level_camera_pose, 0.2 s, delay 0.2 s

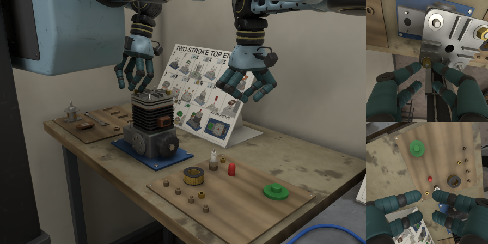R 144 217 722, 0 100 1, -93 0 -38, 14, tips 19 -15 109, 19 15 109, -19 15 109, -19 -15 109. L -140 212 874, -19 95 -24, 78 0 -63, 19, tips 18 18 131, 19 -17 131, -19 -17 131, -19 17 131. Base. Camera 412, 0 34 94, 100 0 0
R536554431500600501407500462014t500500500i500500500m500500500r500500500 L465553469481595476578500437019t500500500i500500500m500500500r500500500 B500500500

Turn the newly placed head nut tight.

L469553468510595472594500535019t500501500
